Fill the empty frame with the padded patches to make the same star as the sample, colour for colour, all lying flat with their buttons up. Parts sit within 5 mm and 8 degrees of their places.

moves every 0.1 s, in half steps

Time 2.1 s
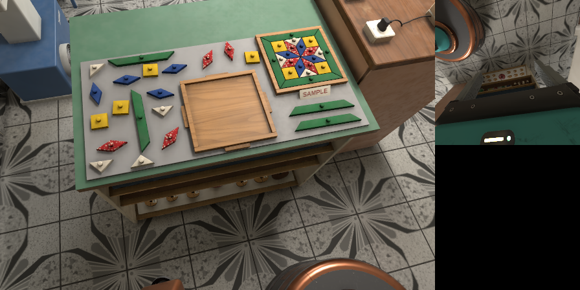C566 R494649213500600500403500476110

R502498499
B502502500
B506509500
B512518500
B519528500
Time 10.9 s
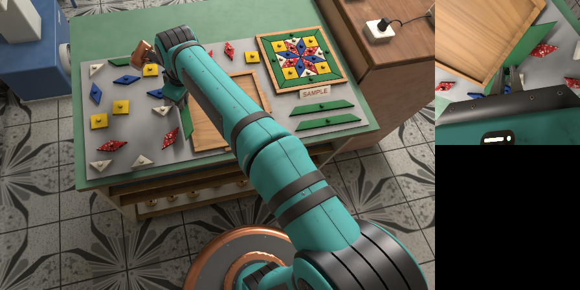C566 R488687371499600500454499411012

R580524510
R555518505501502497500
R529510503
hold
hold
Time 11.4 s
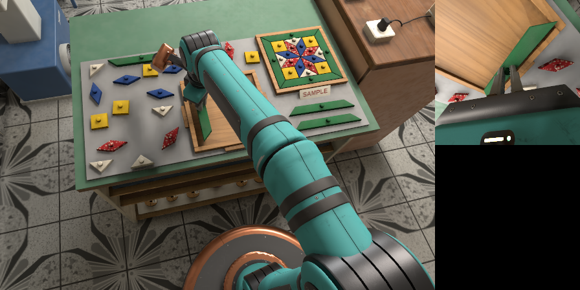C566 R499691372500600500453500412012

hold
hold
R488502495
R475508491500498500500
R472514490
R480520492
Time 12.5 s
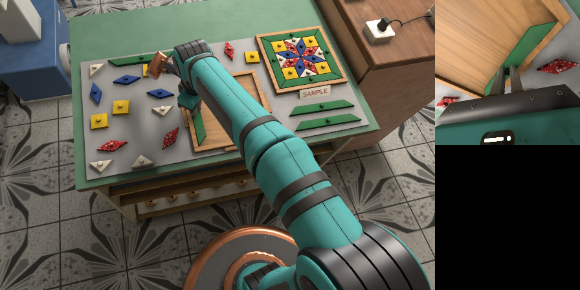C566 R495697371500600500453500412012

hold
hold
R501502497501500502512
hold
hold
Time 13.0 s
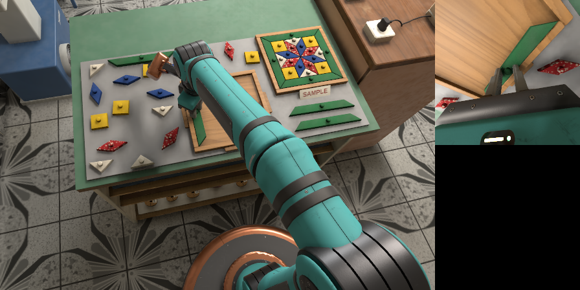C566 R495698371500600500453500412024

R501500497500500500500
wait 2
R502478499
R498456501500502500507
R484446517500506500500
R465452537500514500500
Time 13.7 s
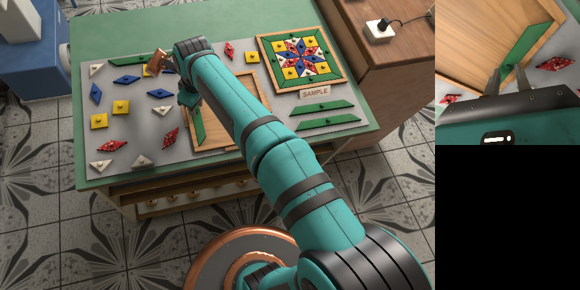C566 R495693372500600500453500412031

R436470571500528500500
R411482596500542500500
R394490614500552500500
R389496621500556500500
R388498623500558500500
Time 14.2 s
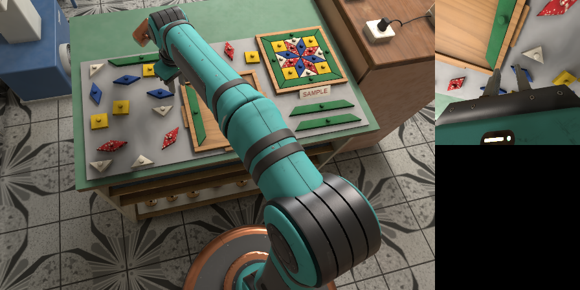C566 R478689390500600499430500428031

R387498622501558501500
R387500622501558501500
R389502619502556501500
R399508609502550501500
R414512593502544501500
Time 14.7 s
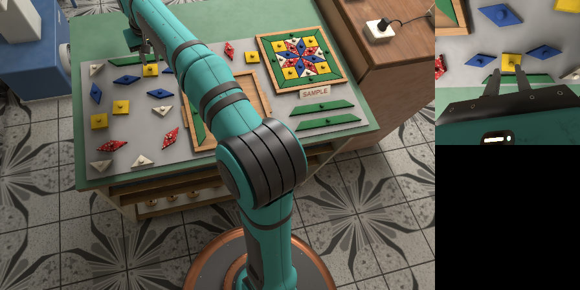C566 R455690415500600499408500461031

R438514569502532501500
R460510545502522501500
R480506523502512501500
R491500510
hold
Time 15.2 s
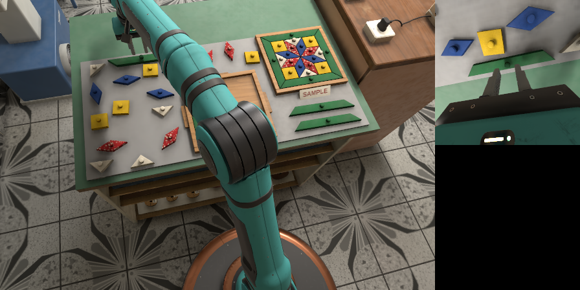C566 R446692425500600500403500476031

R500496500
R502498499500500500500
hold
R502506499
R505524497
R505534497
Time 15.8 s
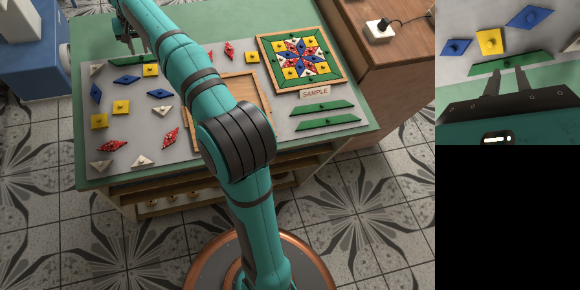C566 R446694425500600500403500476031

R505536497
R503526497
R502514499
hold
hold
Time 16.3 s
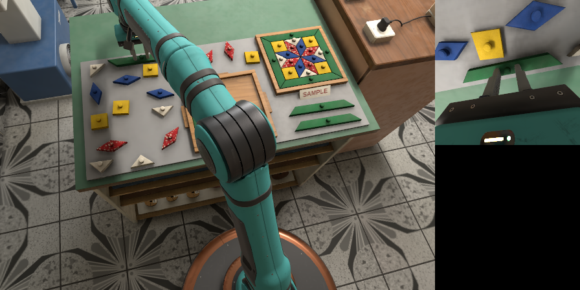C566 R447699424500600500403500476031

R502498499500500500469
hold
hold
hold
hold
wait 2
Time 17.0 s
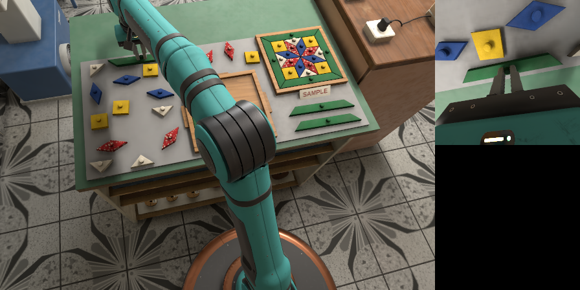C566 R447699424500600500403500476012

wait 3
R502468499
R505440497
R518422492
R541426483
R584448467
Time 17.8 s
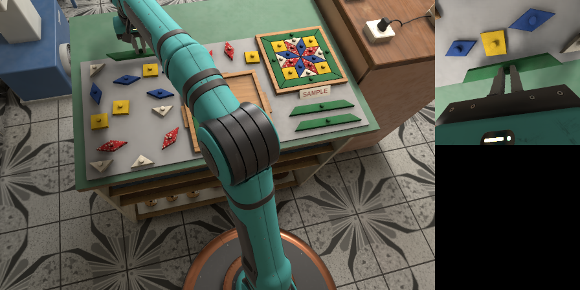C566 R449690424500600500403500476012

R623466452
R652480440
R662488437500498500500
R664494435
R664498435
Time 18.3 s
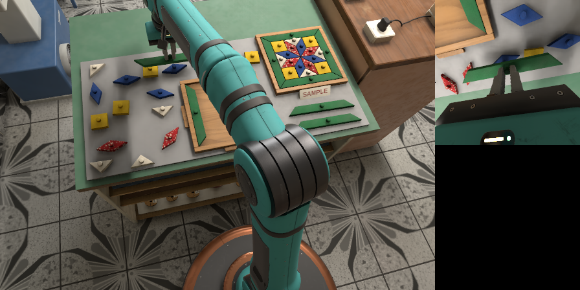C566 R476686413500600500403500476012

R664500436
R662504438
R646514444
R624522451
R590524463
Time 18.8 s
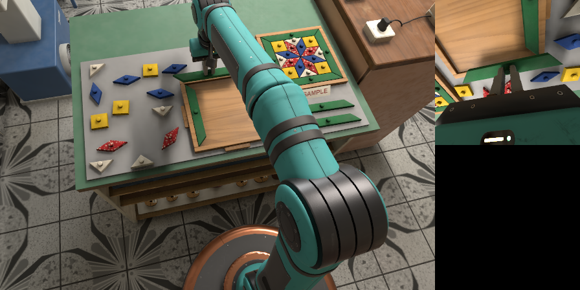C566 R507688401499600500403499476012

R560520476
R533512486
hold
hold
hold
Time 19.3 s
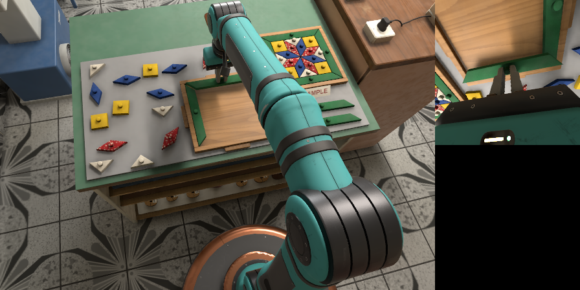C566 R515691398500600500403500476012

hold
R497502512
R493506521
R492514525
R494520517
R498526508
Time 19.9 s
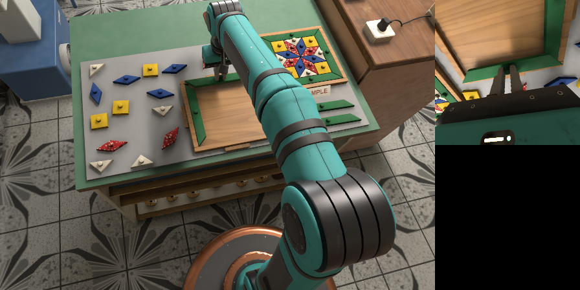C566 R514693402500600500403500476012

R500526502
R500524498
R500520498
hold
hold
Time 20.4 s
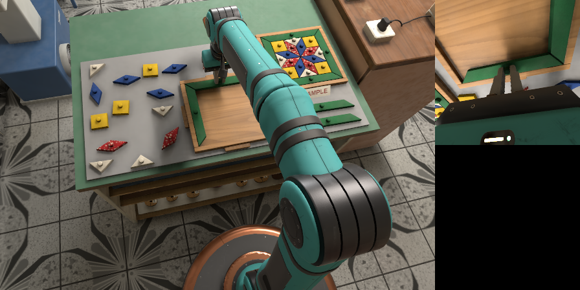C566 R513698402500600500403500476012

hold
R500500498500500500512
hold
hold
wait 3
R500476498
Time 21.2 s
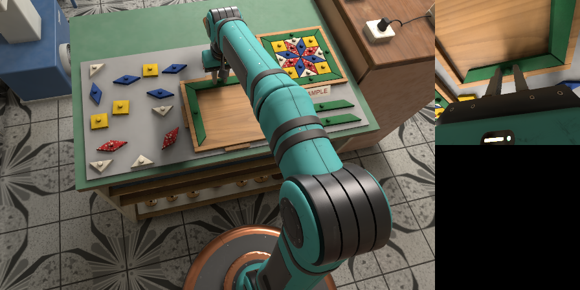C566 R513698402500600500403500476024

R505456497500500500507
R524444494500502500500
R553452487500506500500
R595468476500514500500
R629482468500522500500
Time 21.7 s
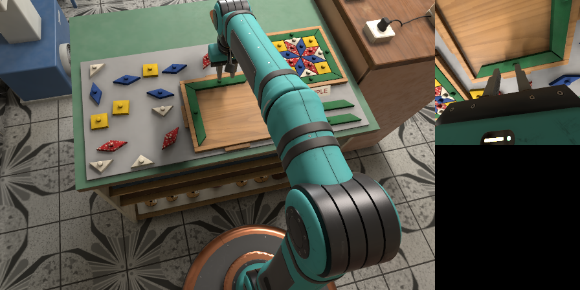C566 R520690401500600500402500478031

R652490460500528500500
R662494460500530500500
R664498458500532498500
R665498459500532498500
R665498458500530498500
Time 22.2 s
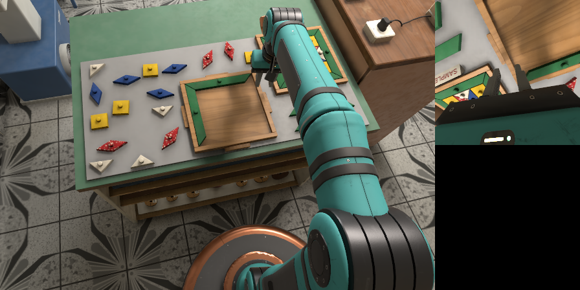C566 R551689393499600500400499499031

R665498458500530498500
R665500459500530498500
R662502459500530498500
R647508463500528498500
R627512468500524498500
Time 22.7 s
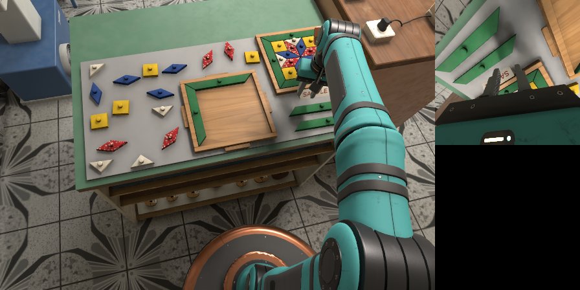C566 R584690385499600500402499520031

R593514475500518498500
R564512483499512496500
R534506489
hold
hold
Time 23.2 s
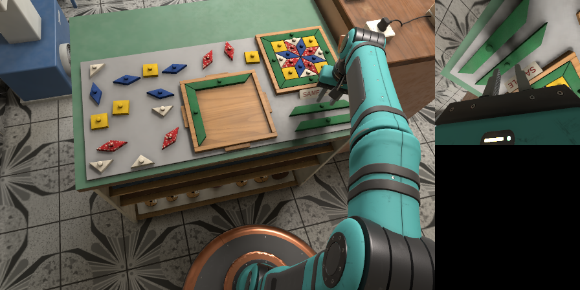C566 R597692382500600500404500528031

hold
R499498498
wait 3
R497498497
hold
hold
R498498499
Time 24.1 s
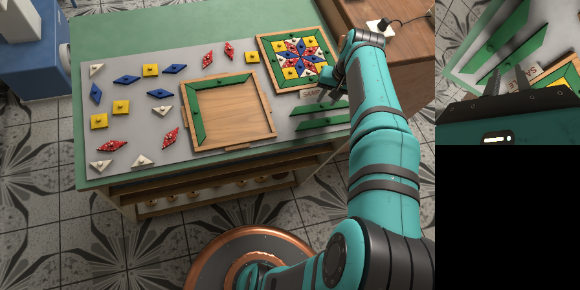C566 R597692382500600500404500528031

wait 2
R499514498
R499532498
R499540498
R498532501
R498518499
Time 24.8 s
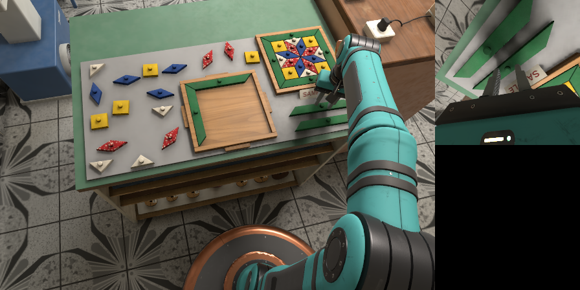C566 R597698382500600500404500528031

R498508499
R499502498
R499500498
R499498498500500500469
hold
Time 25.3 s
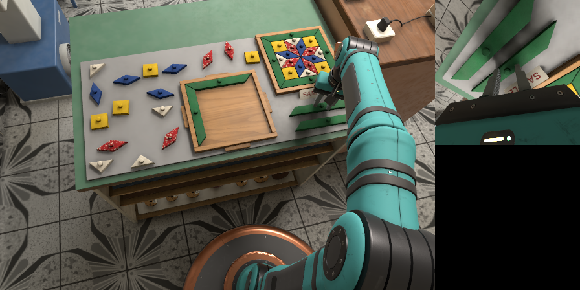C566 R597699382500600500404500528025

hold
hold
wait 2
R499468498
R498442499
R491426498502490499500
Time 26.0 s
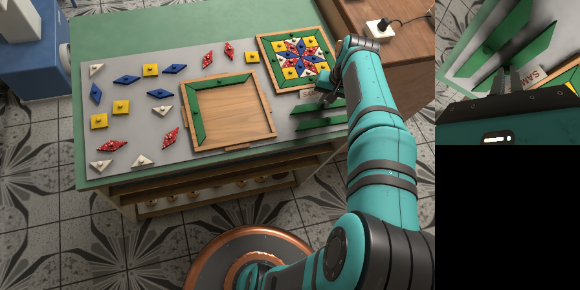C566 R597696382500600500404500528012

R478434496500478500500
R450450499500454500500
R424468500500434500500
R401480502500418502500
R394488500500410502500
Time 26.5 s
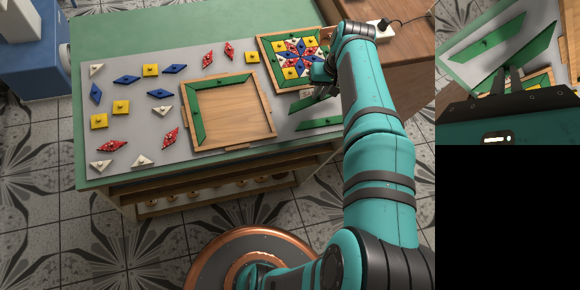C566 R587687382501600500400501496012

R390492500500408502500
R389494499500408502500
R389496499499408502500
R388498499499408502500
R390506499499408502500
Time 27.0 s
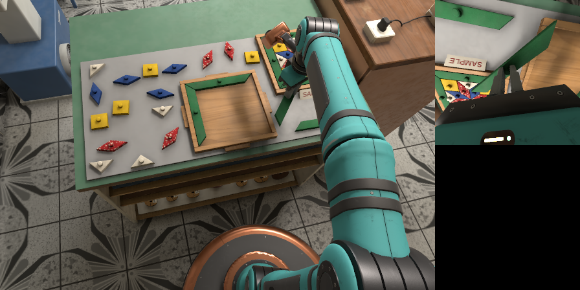C566 R565686383501600500422500437012

R393514500500410503500
R404520500500418503500
R420524501500430503500
R440520499501448502500
R459514500501464502500
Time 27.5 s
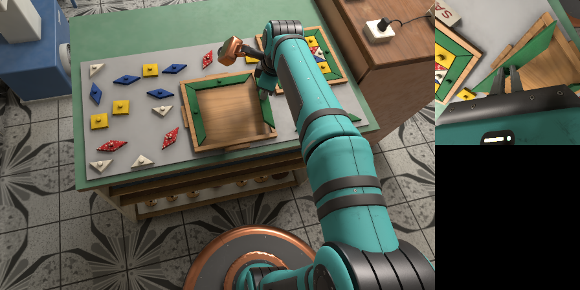C566 R547690383500600500467500406012

R478506499500480500500
R489502499
hold
hold
hold
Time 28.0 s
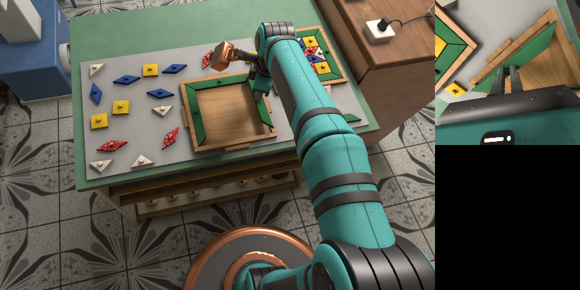C566 R544691383500600500475500403012

R501510498
R501522496
R501532496
R499532496
R500526498
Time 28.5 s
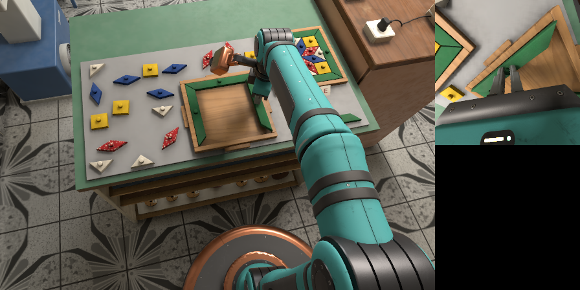C566 R544696383500600500475500403012

R500520498
hold
hold
hold
hold
R500500500500500500512
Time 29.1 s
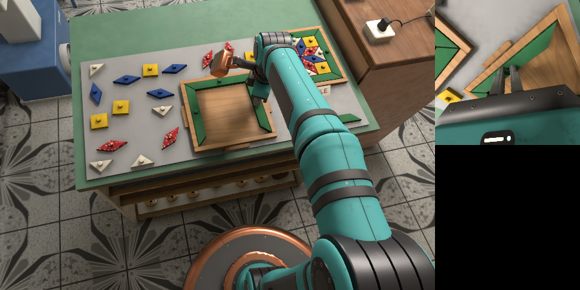C566 R544698383500600500475500403012

hold
hold
R500498498
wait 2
R500476498
R503454497500502500507
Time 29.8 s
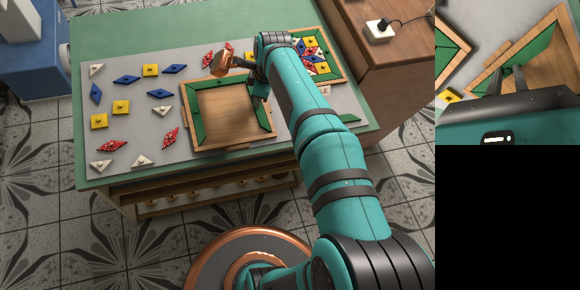C566 R544697383500600500475500403024

R525444492500510500500
R552452485500522500500
R593470475500544500500
R626484466500566500500
R649492458500582500500
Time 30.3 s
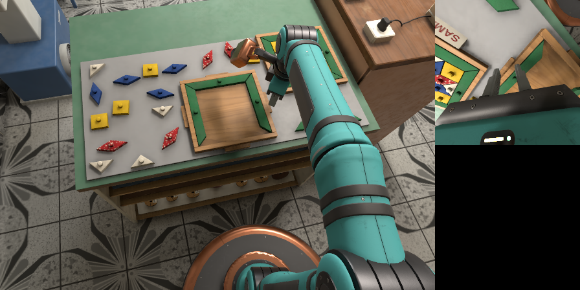C566 R559690379500600500451500413031

R659496457500590500500
R662498456502592499500
R659502456500590497500
R644508459500582497500
R624514463500570497500
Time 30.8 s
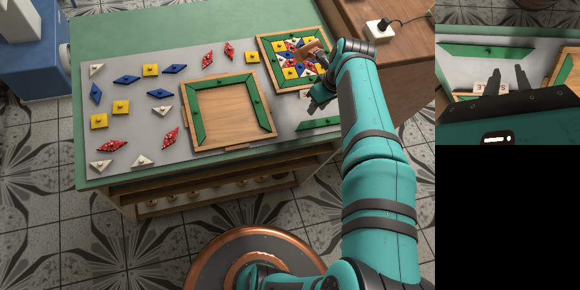C566 R590690371499600500410499457031

R592514473499552497500
R562512481499536497500
R533506490
hold
R505500497501502498500
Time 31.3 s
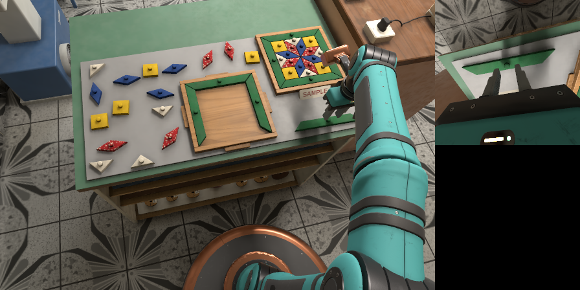C566 R600692369499600500403499476031

hold
hold
hold
R499516498
R500532500
R500540500
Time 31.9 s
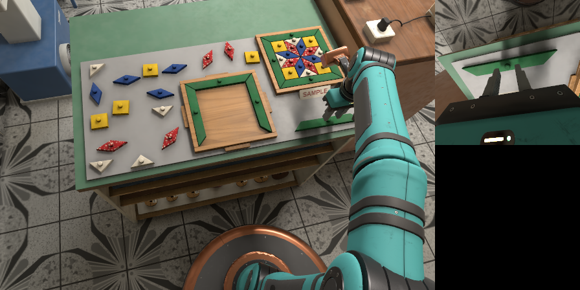C566 R600694368500600500403500476031

R500532500
R499518498
R499508498
hold
hold
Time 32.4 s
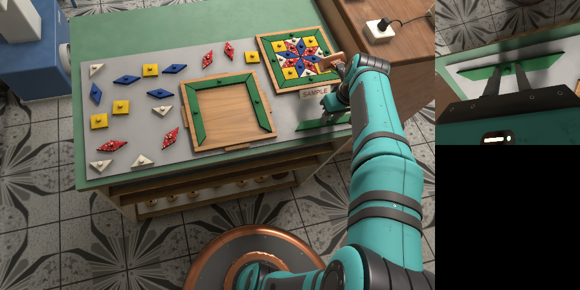C566 R600699369500600500403500476031

hold
R499498498500500500469
hold
hold
hold
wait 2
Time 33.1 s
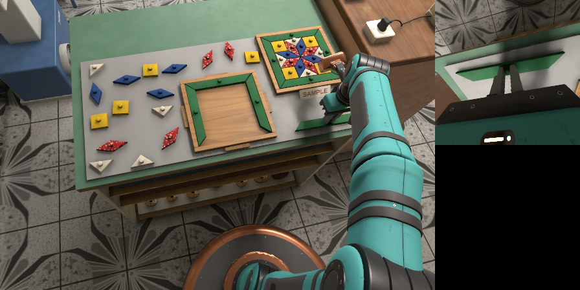C566 R600699369500600500403500476012

R499468498
R497440497
R485424494
R463428491
R424450483
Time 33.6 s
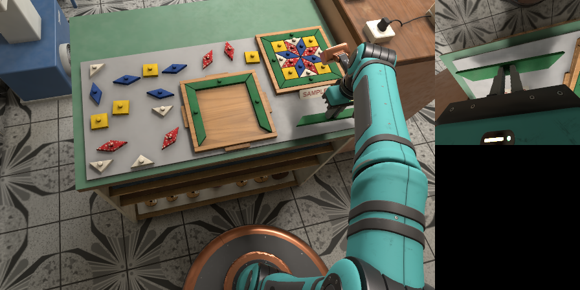C566 R597689368500600500403500476012

R388466476
R362480468
R352490465
R348494464500498502500
R348496466
